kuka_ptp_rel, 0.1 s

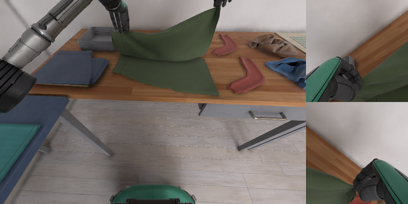R joints 116 38 -73 67 -118 69 -150, 760 -242 1044, 25 -1 -97, 97 -2 25, 0, tips 16 52 119, 17 58 126, 4 50 123, -12 50 122, -28 52 109. L joints 98 22 -59 70 39 -76 41, 760 119 951, 20 2 -98, -98 -4 -20, 0, tips 17 -48 120, 21 -60 125, 4 -57 125, -12 -53 122, -28 -54 109. Torso joints 127. Base. Head 0 35. Camera 210 0 1150, 61 0 -79, 0 -100 0

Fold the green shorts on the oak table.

R: PTP_REL {A1 -0.01, A2 -0.62, A3 0.03, A4 -1.23, A5 0.16, A6 -0.56, A7 -0.79}
L: PTP_REL {A1 0.23, A2 -0.46, A3 0.00, A4 -1.02, A5 -0.05, A6 0.20, A7 -0.21}
SET_base({forward -3.5, left 0.8, turn_left -0.05})
